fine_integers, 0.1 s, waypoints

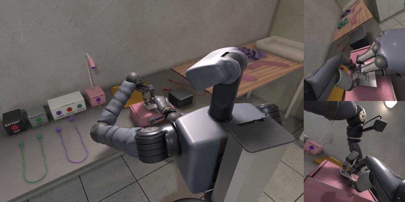R 496 93 905, 71 12 -69, 70 -1 72, 23, tips 16 27 124, 23 66 125, 6 65 125, -10 40 66, -21 39 59. L 557 109 890, -2 3 -100, -59 81 3, 22, tips 15 -28 124, 24 -66 125, 6 -65 125, -10 -40 66, -21 -39 60. Base. Camera -374 340 1588, 78 -21 -58, -28 -96 -2
49628,9326,90492,17429,18200,8617,2311,1570,2711,12445,2329,6554,12502,615,6489,12513,-976,3993,6586,-2114,3902,5906,55684,10900,89020,9688,-29751,-499,2189,1487,-2839,12449,2393,-6555,12530,629,-6500,12501,-953,-4016,6638,-2119,-3911,5955,0,0,0

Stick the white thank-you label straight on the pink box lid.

49734,9352,90426,17423,18189,8612,2293,1562,2798,12449,2327,6561,12500,615,6545,12510,-988,4053,6490,-2074,3911,5904,55662,10900,88479,9672,-29735,-640,2485,1495,-2822,12473,2470,-6807,12602,631,-6845,12675,-955,-4019,6653,-2102,-3911,5958,8,0,-5
